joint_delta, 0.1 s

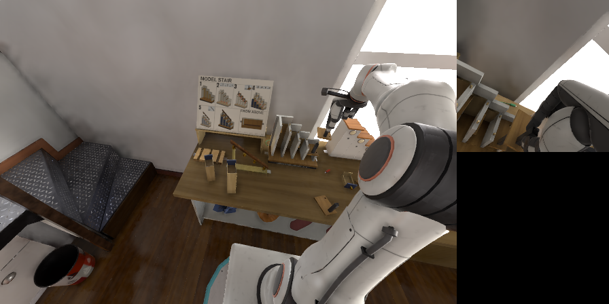R joints 19 12 87 -12 51 -19, 688 -194 288, -1 -5 -100, 97 -25 0, 0, tips 21 50 176, 23 79 178, 9 64 89, -15 60 80, -31 60 72. Torso joints 450. Base. Camera 21 170 718, 69 13 -71, 18 -98 0

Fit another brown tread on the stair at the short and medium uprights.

R489513546623441357499t502519494i503481493m500500500r500500500l501500500 B500500500
